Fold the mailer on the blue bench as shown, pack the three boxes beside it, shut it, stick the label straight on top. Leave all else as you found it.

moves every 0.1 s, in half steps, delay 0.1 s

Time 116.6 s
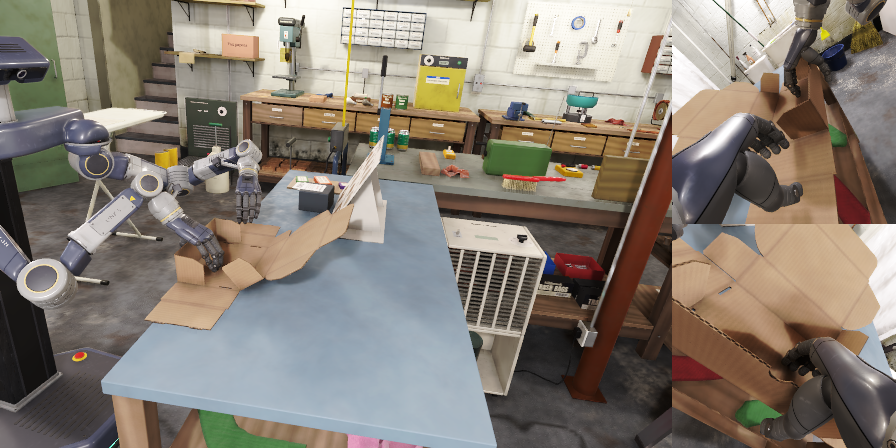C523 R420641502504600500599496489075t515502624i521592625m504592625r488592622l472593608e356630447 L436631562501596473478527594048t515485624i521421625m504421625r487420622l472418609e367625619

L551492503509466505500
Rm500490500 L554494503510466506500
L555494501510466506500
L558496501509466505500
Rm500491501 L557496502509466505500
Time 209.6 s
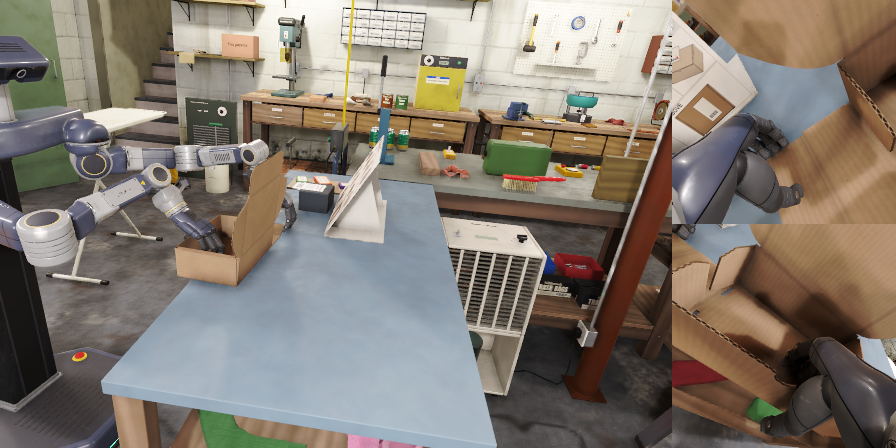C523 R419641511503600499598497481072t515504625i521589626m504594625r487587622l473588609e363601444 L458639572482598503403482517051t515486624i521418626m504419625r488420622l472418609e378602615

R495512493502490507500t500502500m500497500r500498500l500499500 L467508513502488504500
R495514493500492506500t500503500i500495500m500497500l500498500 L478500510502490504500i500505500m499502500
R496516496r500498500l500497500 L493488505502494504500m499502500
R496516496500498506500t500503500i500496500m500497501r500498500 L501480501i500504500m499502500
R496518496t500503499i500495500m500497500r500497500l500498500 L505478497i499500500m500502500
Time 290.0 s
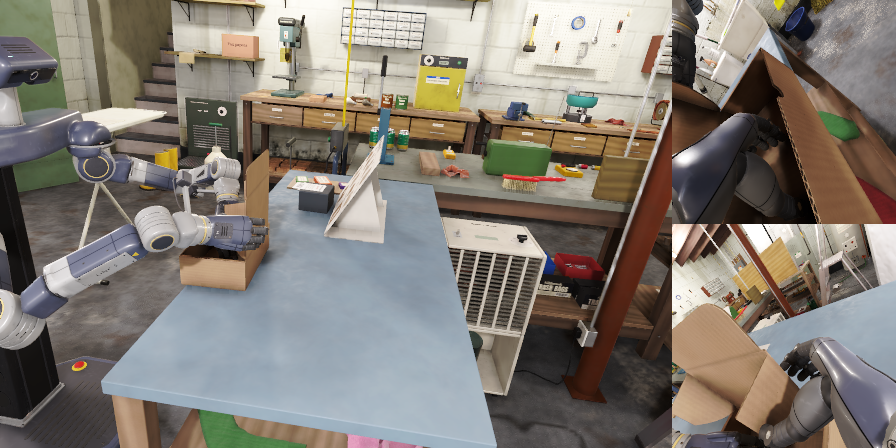C523 R453603484508535594600500492071t515497623i521582625m504582626r487582622l473584609e361626410 L435640520525597497502503600080t514502624i520407626m504407626r487405621l473407608e383622603

R496512475t502505501
R494516468t500507501
R494518468t499507501
R500520467t498505501
R504518474t499505501
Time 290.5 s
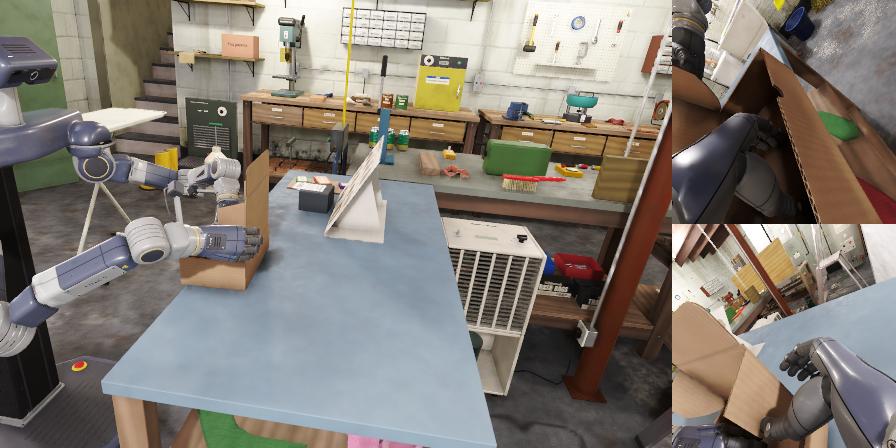C523 R451607476508535594600500492063t516504624i521582625m504582626r487582622l473584609e357629408 L435640520525597497502503600080t514502624i520407626m504407626r487405621l473407608e383622603

R505514480t499505500
R504510487t500506500
hold
Rt500502500
hold
hold
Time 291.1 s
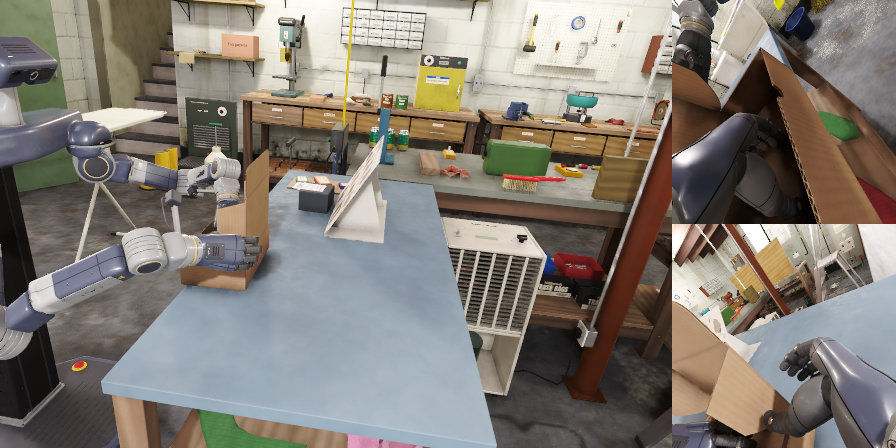C523 R451609472508535594600500492056t515512625i521582625m504582626r487582622l473584609e356631408 L435640520525597497502503600080t514502624i520407626m504407626r487405621l473407608e383622603

hold
R504502501
R506504503
R506504503
R504502501
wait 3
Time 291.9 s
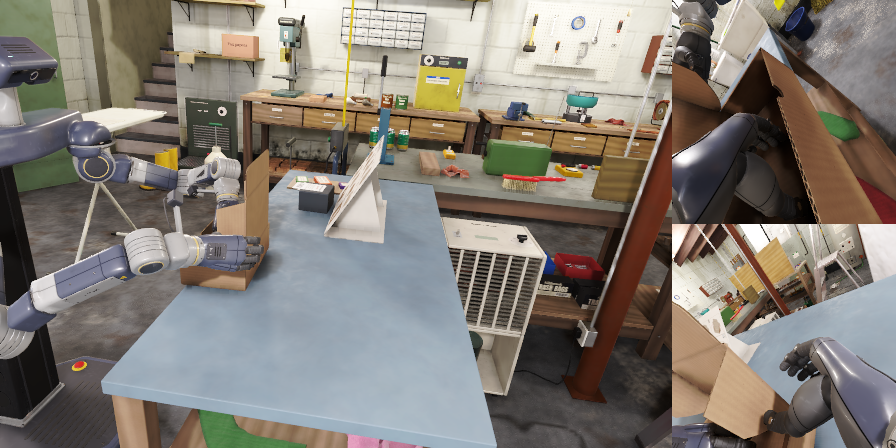C523 R452609473508535594600500492056t515512625i521582625m504582626r487582622l473584609e356631408 L435640520525597497502503600080t514502624i520407626m504407626r487405621l473407608e383622603

hold
Re507520522
Re512536540
Re512534543
Re512528540
Re512526543
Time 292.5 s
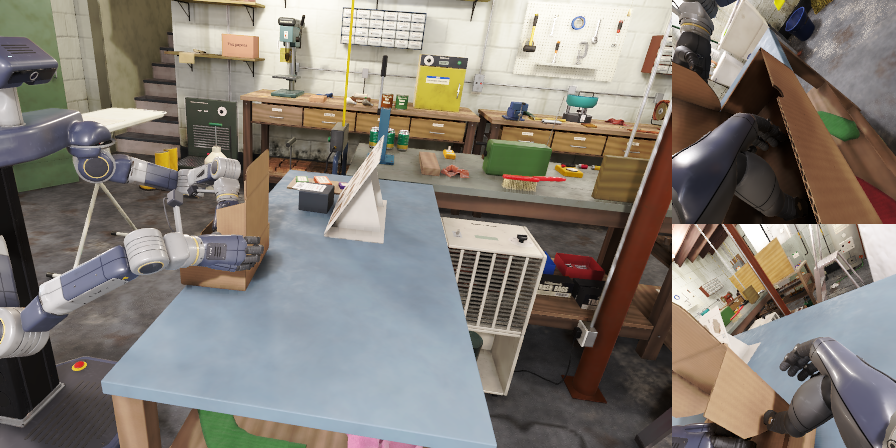C523 R452609473508535594600500492056t515512625i521582625m504582626r487582622l473584609e358637415 L435640520525597497502503600080t514502624i520407626m504407626r487405621l473407608e383622603

Re514522545
R501500501t500503500i500497501m500496500r500497500l500496500e512516540
R500490500493500499500t500504500i500498501m500499500r500496500e514500520
R499474499483502498500t501515498i500492499m500496499r500496500
R497460497474504499500t500502500i500498500m500499500
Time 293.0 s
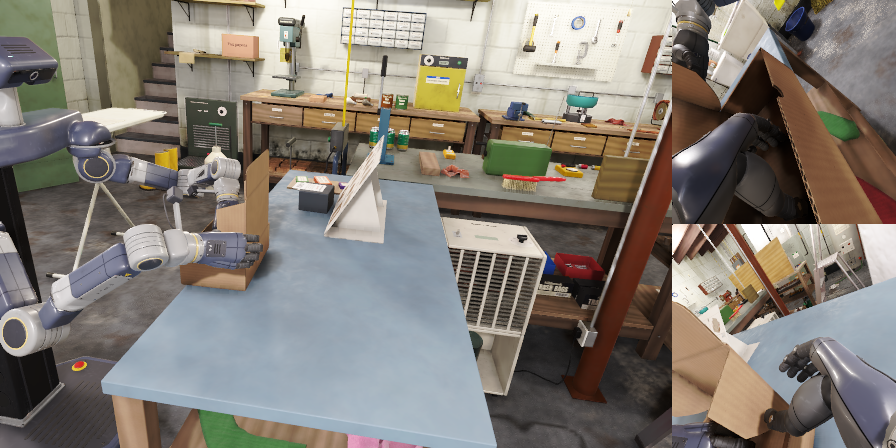C523 R452608472508538592600499492051t515514625i521580626m504580626r487579622l473581609e362641425 L435640520525597497502503600080t514502624i520407626m504407626r487405621l473407608e383622603

R494450497469504496500t501513498i500492499m500494499
R494446500466504496500t499495500i500501500m500499500
R499448501466504496500t499496500
R503450505466504496500
R505450510464504498500
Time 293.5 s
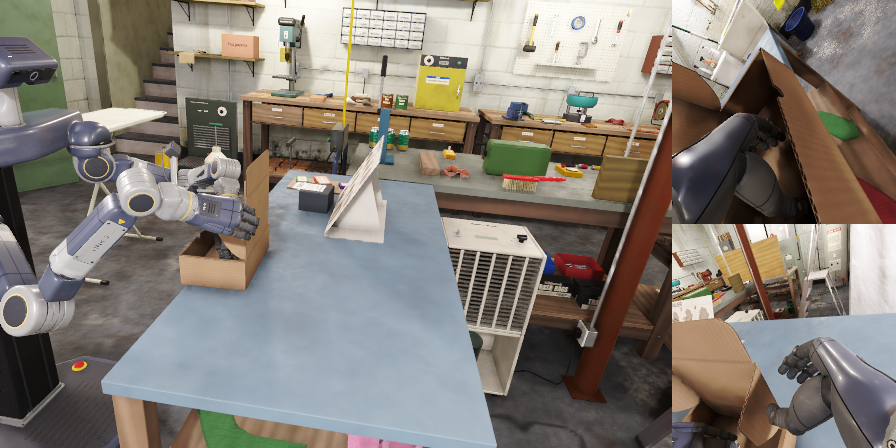C523 R451595471513564576599493489044t515518624i521576625m504577625r487578622l473580609e369626420 L435640520525597497502503600080t514502624i520407626m504407626r487405621l473407608e383622603

R508454515464504498500
R510458522466506496500
R509464532466506496500
R508470539464504495500
R507476546464504495500e519436527
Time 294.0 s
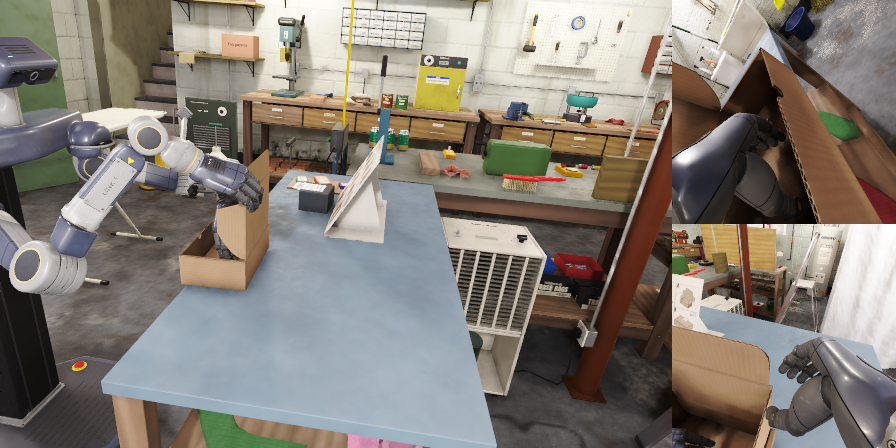C523 R453583477519585550598486488046t515517624i521577625m504577625r487578622l473580609e377606422 L435640520525597497502503600080t514502624i520407626m504407626r487405621l473407608e383622603

R506480551466504496500e518434534 Le497510497
R504482552466504496500
R504484552466504496500
R509488553466504496500
R510490552466504496500
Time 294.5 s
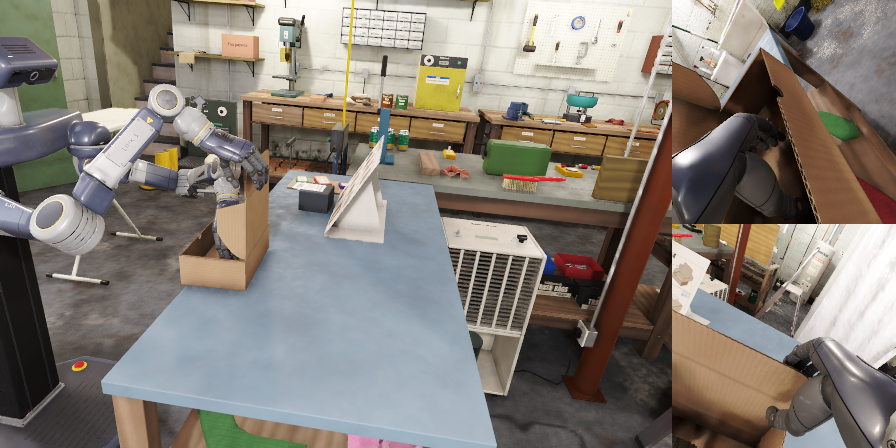C523 R454578489523596518597478490046t515517624i521577625m504577625r487578622l473580609e382588433 L435640520525597497502503600080t514502624i520407626m504407626r487405621l473407608e383622603

R510490546471504496500
R509492535479504497500
R505498518489502498500
hold
hold
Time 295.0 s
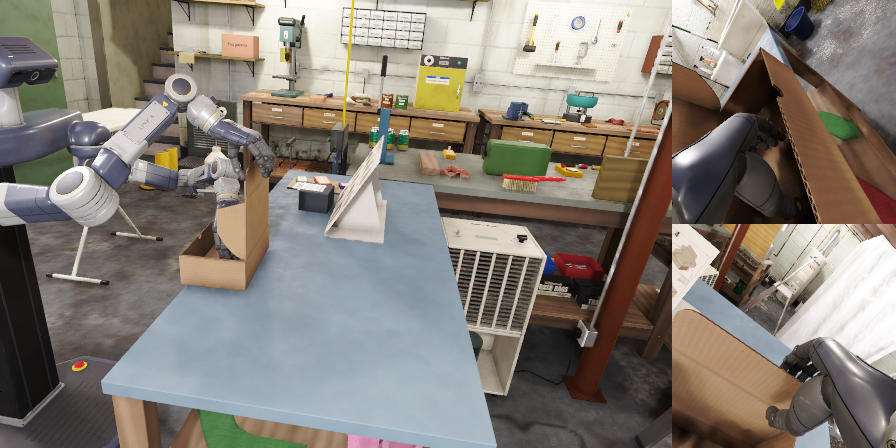C523 R456576498526597497596474492046t515517624i521577625m504577625r487578622l473580609e383579446 L435640520525597497502502600080t514502624i520407626m504407626r487405621l473407608e383622603

hold
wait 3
Rt500505500i500496500m500496500r500495500l500494500
hold
Ri500496500m500496500r500495500l500494500
Rt500503500i500496500m500496500r500495500l500494500
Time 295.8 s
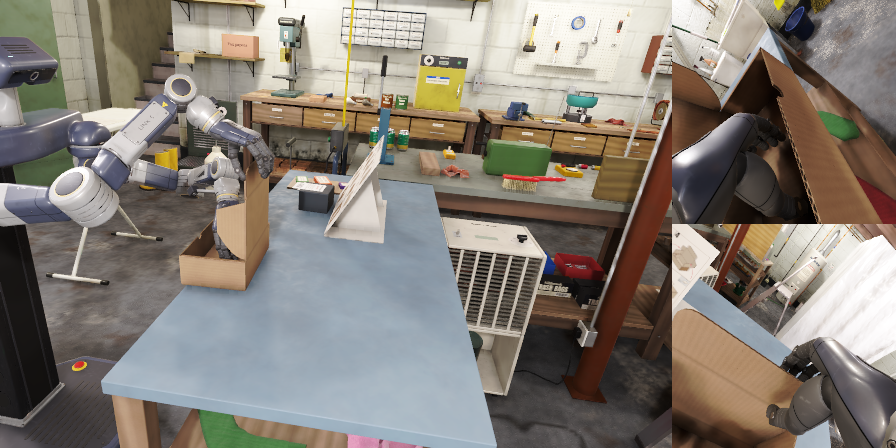C523 R456576498526596498596474492040t515520624i521574625m504575625r487575622l473576609e384579446 L435640520525597497502502600080t514502624i520407626m504407626r487405621l473407608e383622603

Rt500503500i500496500m500496500r500495500l500495500
Ri500496500m500496500r500495500l500495500
Rt500503500i500496500m500496500r500495500l500495500
Rt500503500i500496500m500496500r500495500l500495500
Rt500503500i500496500m500496500r500495500l500495500
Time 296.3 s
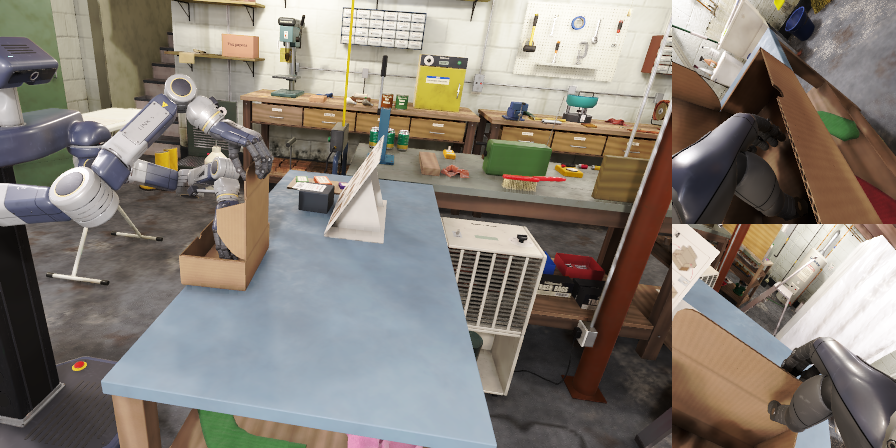C523 R456576498526596498596474492030t515524624i521568625m504569625r487567622l473568609e384579446 L435640520525597497502502600080t514502624i520407626m504407626r487405621l473407608e383622603

Rt500504500i500496500m500496500r500495500l500496500
Rt500504500i500496500m500496500r500495500l500496500
Rt500504500i500496500m500496500r500495500l500496500
Rt500504500i500496500m500496500r500494500l500496500
Rt500504500i500496500m500496500r500494500l500496500
